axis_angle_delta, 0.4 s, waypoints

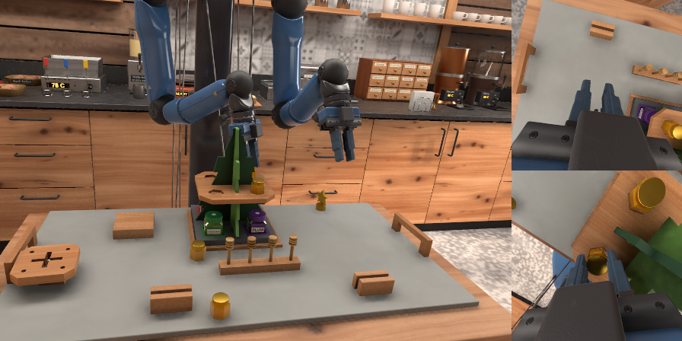R 381 58 183, 17 18 -97, 71 -71 0, 30. L 537 262 261, 52 5 -85, 6 -100 -2, 20. Base. Camera 1389 -180 541, -91 23 -34, 22 97 8

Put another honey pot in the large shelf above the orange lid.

right position: 0.0 0.0 0.1; rotation: 0.04 -0.05 1.00 0.5; gripper: 5.4
left rotation: 0.08 0.17 -0.98 0.7
base: -0.1 0.0 0.0
